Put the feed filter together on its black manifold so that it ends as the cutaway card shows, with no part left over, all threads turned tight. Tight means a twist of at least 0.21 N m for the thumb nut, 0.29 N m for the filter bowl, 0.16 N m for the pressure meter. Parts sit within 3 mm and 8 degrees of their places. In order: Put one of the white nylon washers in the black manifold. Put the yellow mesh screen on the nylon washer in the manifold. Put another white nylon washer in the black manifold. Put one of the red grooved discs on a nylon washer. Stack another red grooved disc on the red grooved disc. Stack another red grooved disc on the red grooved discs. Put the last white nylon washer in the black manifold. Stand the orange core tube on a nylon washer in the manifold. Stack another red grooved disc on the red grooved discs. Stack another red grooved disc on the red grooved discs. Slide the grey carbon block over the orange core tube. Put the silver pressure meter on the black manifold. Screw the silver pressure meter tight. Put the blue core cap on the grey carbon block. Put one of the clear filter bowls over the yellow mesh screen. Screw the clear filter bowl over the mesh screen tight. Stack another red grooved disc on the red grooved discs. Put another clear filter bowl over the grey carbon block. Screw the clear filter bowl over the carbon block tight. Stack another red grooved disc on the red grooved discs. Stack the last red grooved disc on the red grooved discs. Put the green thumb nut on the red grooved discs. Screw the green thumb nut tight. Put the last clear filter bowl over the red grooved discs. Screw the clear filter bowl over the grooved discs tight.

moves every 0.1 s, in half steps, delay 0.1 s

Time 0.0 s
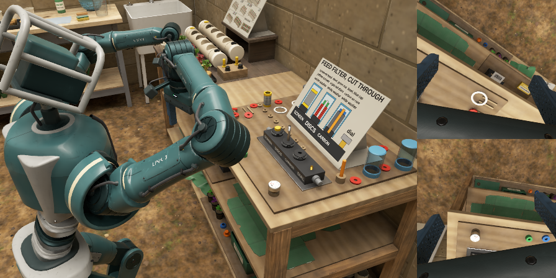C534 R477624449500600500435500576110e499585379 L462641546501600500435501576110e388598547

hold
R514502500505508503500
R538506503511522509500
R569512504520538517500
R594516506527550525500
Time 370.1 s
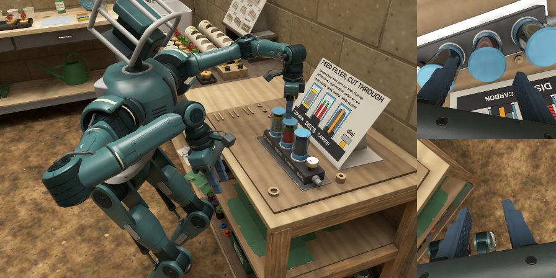C534 R500650421532594487464500407039e421614387 L558650525499600499522501598068e532616593

L399446494e480448520
L387464494e483462520
L383476494e487476516
L386480493e490478508
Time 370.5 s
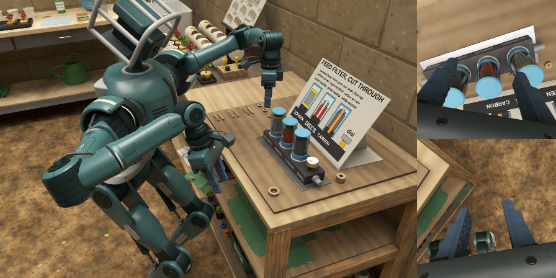C534 R500650421532594487464500407039e421614387 L538643524500600499522501598068e529608597

L390482493
L400482493
L421488494499500502500
L443492496
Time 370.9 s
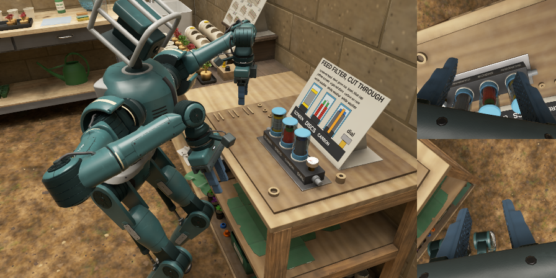C534 R500650421532594488464500407039e421614387 L518640523500600499522501598068e528603596

L468496498
hold
hold
hold
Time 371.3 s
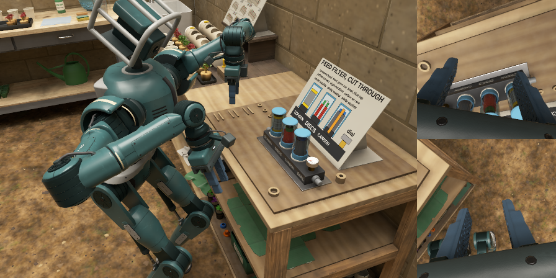C534 R500650421532594487464500407039e421614387 L514639523500600499522501598068e527603595

hold
hold
hold
hold
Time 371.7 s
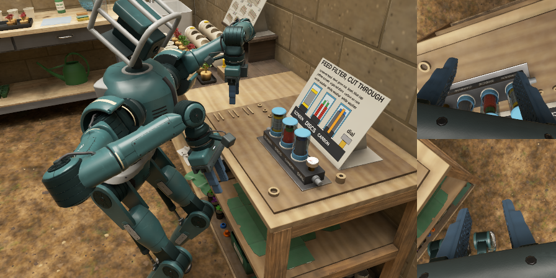C534 R500650421532594487464500407039e421614387 L514639523499600499522501598068e527603595

hold
hold
hold
hold
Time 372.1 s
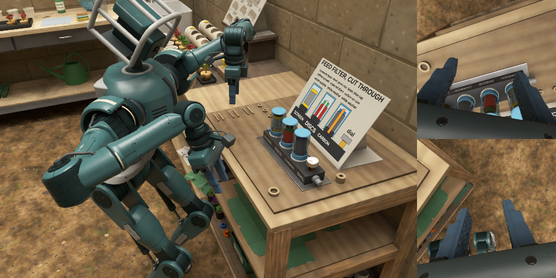C534 R500650421532594487464500407039e421614387 L514639523499600499522501598068e527603595

done
